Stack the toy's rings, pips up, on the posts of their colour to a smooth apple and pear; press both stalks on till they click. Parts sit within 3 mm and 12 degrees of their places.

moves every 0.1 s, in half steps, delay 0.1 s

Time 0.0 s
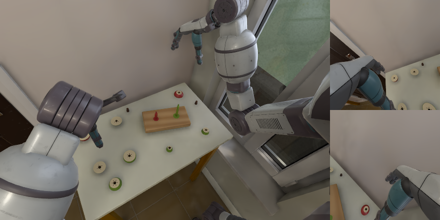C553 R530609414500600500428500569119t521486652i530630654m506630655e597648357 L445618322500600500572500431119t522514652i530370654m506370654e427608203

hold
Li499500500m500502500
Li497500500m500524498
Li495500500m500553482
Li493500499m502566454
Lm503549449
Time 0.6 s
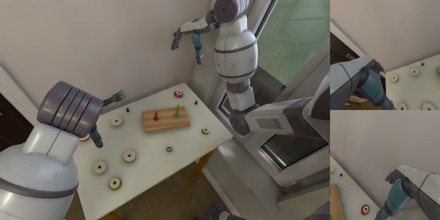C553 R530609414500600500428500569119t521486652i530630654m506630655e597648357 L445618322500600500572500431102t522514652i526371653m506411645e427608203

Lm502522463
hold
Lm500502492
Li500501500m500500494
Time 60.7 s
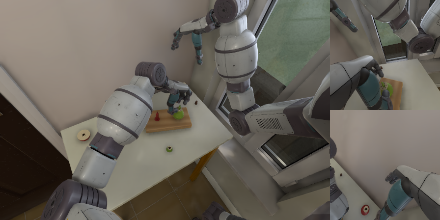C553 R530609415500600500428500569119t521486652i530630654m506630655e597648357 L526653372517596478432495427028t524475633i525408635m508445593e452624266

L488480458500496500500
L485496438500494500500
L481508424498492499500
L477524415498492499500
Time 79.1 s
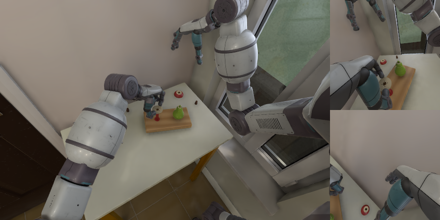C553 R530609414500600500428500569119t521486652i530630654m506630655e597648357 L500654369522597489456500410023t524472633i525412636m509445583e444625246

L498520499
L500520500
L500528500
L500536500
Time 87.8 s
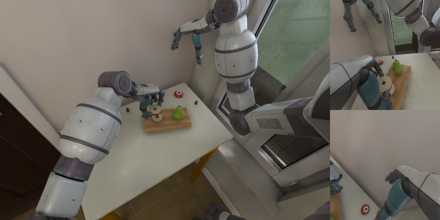C553 R530609415500600500428500569119t521486652i530630654m506630655e597648357 L499653368523596485446500416030t524477637i524407638m509445580e442623249

hold
hold
hold
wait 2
L500502500
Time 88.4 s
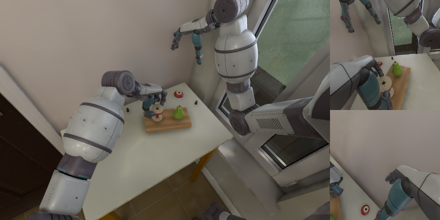C553 R530609414500600500428500569119t521486652i530630654m506630655e597648357 L500653369523596485445500416030t524477637i524407638m509445580e443623250

L500506500500498500500
L502510501
L500514500500498500500
L500516500
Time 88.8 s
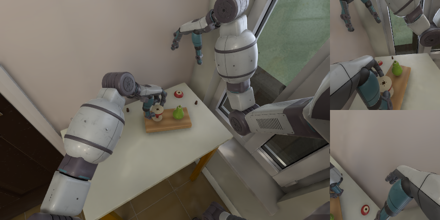C553 R530609414500600500428500569119t521486652i530630654m506630655e597648357 L501655369524596485446500416030t524477637i524407638m509445580e443624249

L500518500
L500520500
L500524500
L500528500
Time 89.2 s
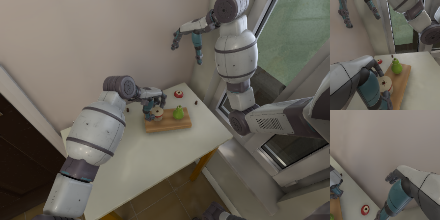C553 R530609414500600500428500569119t521486652i530630654m506630655e597648357 L500659369524596485446500416030t524477637i524407638m509445580e444625248

L500532500
L501528498
L501518498t500496499i500504499m500499499
L500508500t500499500i500501500m500500499
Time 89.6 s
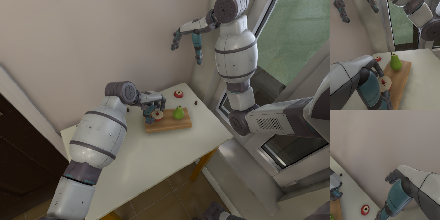C553 R530609414500600500428500569119t521486652i530630654m506630655e597648357 L500664369524596485446500416030t524477637i524407638m509445580e446627247

Lt500500501i500500501m500501500
Lt500501502i500499502m500501501
L500498500t499501502i499499502
Lt498500502i499499503
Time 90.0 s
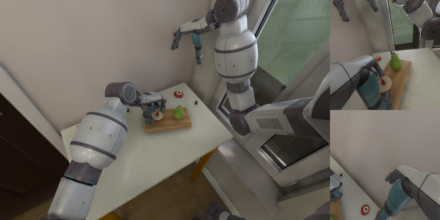C553 R530609414500600500428500569119t521486652i530630654m506630655e597648357 L500665369524596485446500416032t523478638i524406640m509445579e446628247

Lt498500503i499499504
Lt500500502
Lt501501502i500500501
L500496500t501502501i500499500m500500505
L500492500m500500507
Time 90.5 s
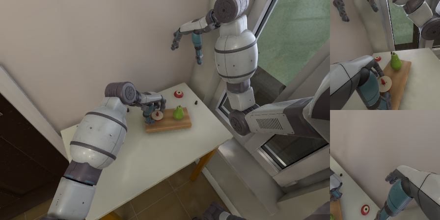C553 R530609414500600500428500569119t521486652i530630654m506630655e597648357 L500665369524596485446500416034t522479641i523404644m509445580e446627247

Lm500501509
L500498500t500501500m500500507
Lm500500506
hold
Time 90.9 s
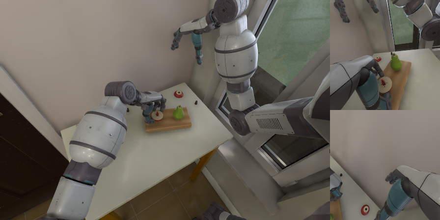C553 R530609414500600500428500569119t521486652i530630654m506630655e597648357 L500664369524596485446500416035t523481642i523403644m509446589e446627247

hold
L500496500
L500490500t500498497i500501497
L500476500t501496495i501502497
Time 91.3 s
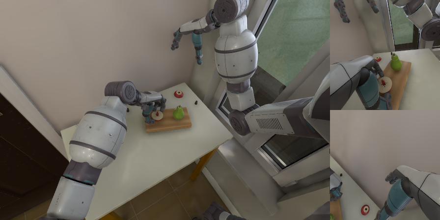C553 R530609414500600500428500569119t521486652i530630654m506630655e597648357 L500664369524596485446500416036t523481642i523403644m509446592e446627247

L501464503t500497500i500502500m500500499
L506458510500498500500t500500498i500500498m500500501
L514460521t500501500i500500499
L525472538499496502500t500498499i500502499m500500499e503486545
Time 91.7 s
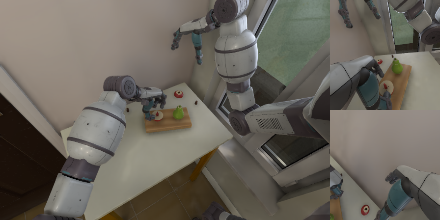C553 R530609414500600500428500569119t521486652i530630654m506630655e597648357 L501657369524596485447500415032t523478640i523405642m509446592e444625249

L534484556497494501500t500500498i500500498m500499500
L543494568497494501500t500499500i500501500
L547500577499492502500t500498499i500502499m500500499
L550504581499492502500t501500498i501500498m500501500
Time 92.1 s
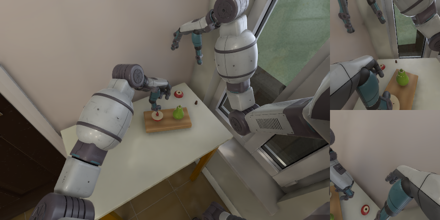C553 R530609414500600500428500569119t521486652i530630654m506630655e597648357 L506653378524596485450499414031t523478638i524406639m509445592e448623261

L550512581499492502500t501500500i500500499
L552528582499492502500t500498499i500502499m500500498
L552544582499492502500t500500499i500500499m500500501
L549556578501492503500t500499499i500501499m500499500
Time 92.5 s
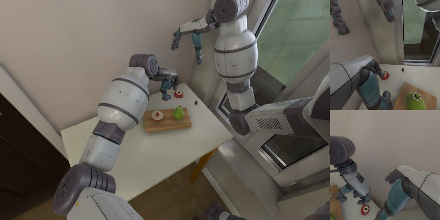C553 R530609414500600500428500569119t521486652i530630654m506630655e597648357 L519656398524596484455496411030t524477637i524407638m509446592e458622278

L544560571501492503500t500501499i500499499m500500502e553498553
L536556555501492503500t500501499e530482545
L525544543e507468538
L514528525e497472523
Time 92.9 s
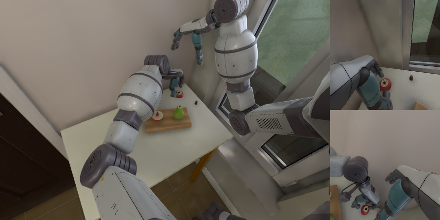C553 R530609415500600500428500569119t521486652i530630654m506630655e597648357 L528668413524596483460494409029t524476635i524407637m509446593e469620291

L506516510502498501500e494484511
L501506503e495492502
hold
hold
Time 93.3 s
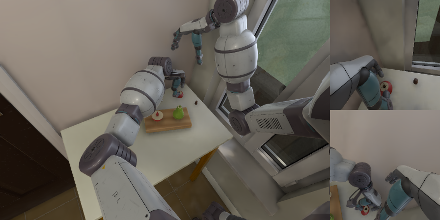C553 R530609414500600500428500569119t521486652i530630654m506630655e597648357 L530672417523596484461494408030t524477635i524407637m509446593e469616295

hold
L500502500e495496502
L500506500e490490502
L500516500e492490502
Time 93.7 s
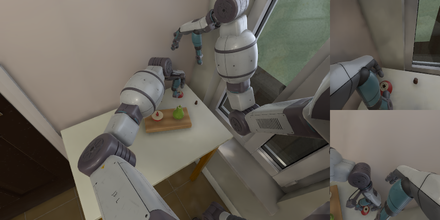C553 R530609414500600500428500569119t521486652i530630654m506630655e597648357 L530672417523596485461495408030t524477635i524407637m509446593e468615295

L500524500e495492502
L500528500e496494503
L498526499e496494503
L500518500e496492503
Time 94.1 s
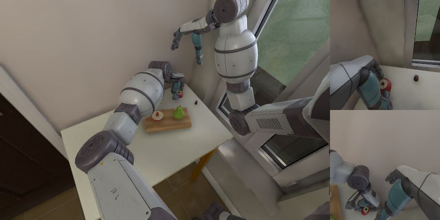C553 R530609414500600500428500569119t521486652i530630654m506630655e597648357 L530677417523596485461495408030t524477635i524407637m509446593e467614295

L500510500e494490503
L498508499i500499501e496494503
Le498498499
Li499498501
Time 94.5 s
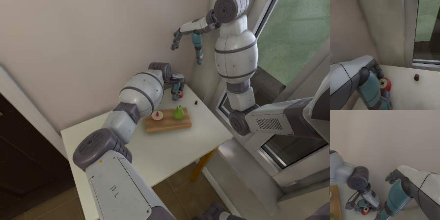C553 R530609414500600500428500569119t521486652i530630654m506630655e597648357 L530678417523596485461495408030t524477635i524408636m509446593e466612296

Lt501499498i500500499
Lt500495498i500504499
Lt500495499
Lt500498500i500501501
Lt500494499i501506499m500500498
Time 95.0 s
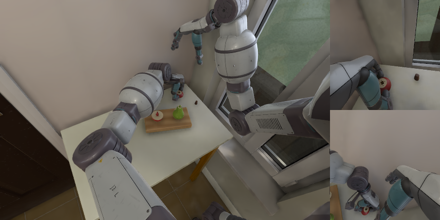C553 R530609414500600500428500569119t521486652i530630654m506630655e597648357 L530678417523596485461495408028t524475634i525408635m509446593e466612296

Lt501487497i502513496m500501496
Lt502481495i503519493
Lm500500496
Lt501480493i503520493m500500496
Lm500500496
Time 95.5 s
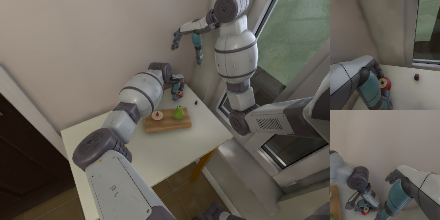C553 R530609414500600500428500569119t521486652i530630654m506630655e597648357 L530678417523596485461495408027t524475634i525409635m509447590e466612296

Lm500500496
Lm500500496
Le497496501
L499502497m500500496e492488502
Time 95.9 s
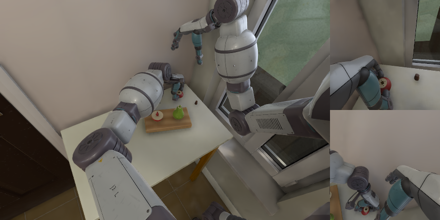C553 R530609414500600500428500569119t521486652i530630654m506630655e597648357 L530678417523596485461495408027t525475634i525409635m509446584e466611296

L497492496e488488501
L495480493e484490496
L490464481500504500500m500498498e471488487
L481452467500506500500e460484477
